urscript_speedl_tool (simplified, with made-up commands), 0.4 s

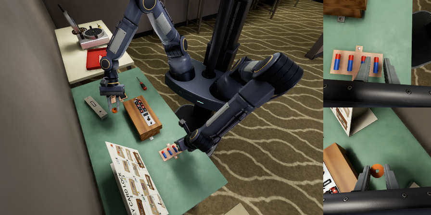R -250 629 533, 0 85 -53, -100 0 0, 27. L 88 727 395, -25 86 44, 87 0 49, 25. Base. Camera 783, -1 76 65, 100 1 0

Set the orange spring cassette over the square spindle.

right: speedl(in_tool([0.025, -0.223, 0.006, 0.27, 0.00, -0.47]), a=5)
right: rq_move(252)
left: speedl(in_tool([0.000, 0.000, 0.000, 0.00, 0.00, 0.00]), a=5)
left: rq_move(196)
set_base([0.000, 0.000, 0.000])
